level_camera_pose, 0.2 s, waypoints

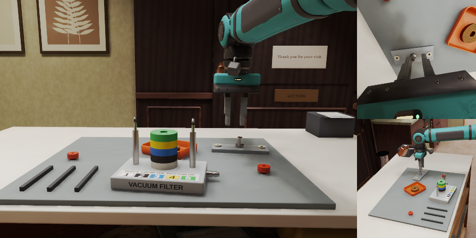R 147 132 744, 0 100 0, -100 0 5, 26. Base. Camera 231, 0 17 99, 100 0 0
R537533436500600500400500505026 B500500500

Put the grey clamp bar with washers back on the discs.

R541538441500600500401501515026
